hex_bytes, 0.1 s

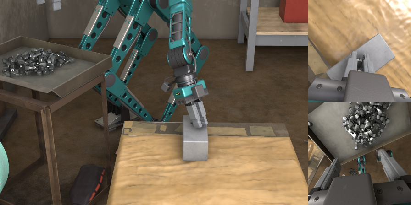R -368 472 1672, 0 100 0, -67 0 74, 94. L 132 750 1319, 30 89 -34, -75 0 -66, 14. Camera 838, -1 46 89, 100 1 0

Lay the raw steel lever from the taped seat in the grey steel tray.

80080080080080080000080B7FD7ED800800800FFF
